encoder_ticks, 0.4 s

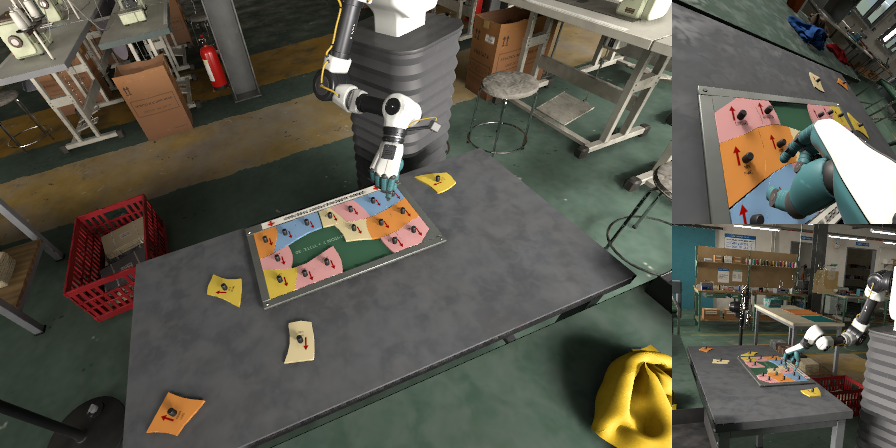R joints -14 24 109 -14 -81 74, 333 -436 72, 1 -4 -100, 43 -90 4, 19, tips 15 23 125, 15 71 125, 6 43 74, -10 40 66, -21 39 60. Torso joints 445. Base. Camera 845 -976 737, -58 38 -72, 65 75 -13
1888,2324,3285,1886,1121,2887,19,15,23,125,15,71,125,6,43,74,-10,40,66,-21,39,60,445,0,0,2048

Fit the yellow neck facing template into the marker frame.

1828,2283,3376,1967,1275,2572,19,16,23,125,15,71,125,6,44,74,-10,40,66,-21,39,60,445,0,0,2048
